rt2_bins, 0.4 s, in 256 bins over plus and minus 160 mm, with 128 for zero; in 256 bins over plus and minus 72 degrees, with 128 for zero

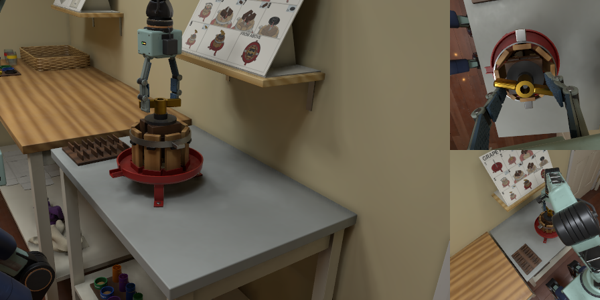R 481 -96 238, 0 0 -100, 98 21 0, 80. Base. Camera 19 -1106 550, 51 77 -37, 84 -54 5

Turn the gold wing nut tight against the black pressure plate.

0 128 127 127 128 128 53 107 128 128 128
